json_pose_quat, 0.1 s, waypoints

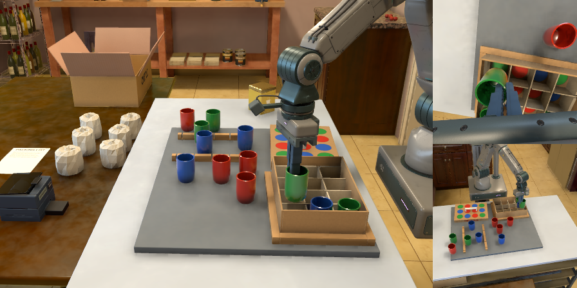R 478 252 163, -1 4 -100, 26 -97 -4, 4. Base. Camera 612 1116 632, 3 -90 -43, -100 -4 0
{"arm": {"position": [0.478, 0.252, 0.163], "rotation": [0.022, -0.991, -0.130, 0.001], "gripper": 0.004}, "base": [0.000, 0.000, 0.000]}

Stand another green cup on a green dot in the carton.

{"arm": {"position": [0.478, 0.252, 0.145], "gripper": 0.006}}
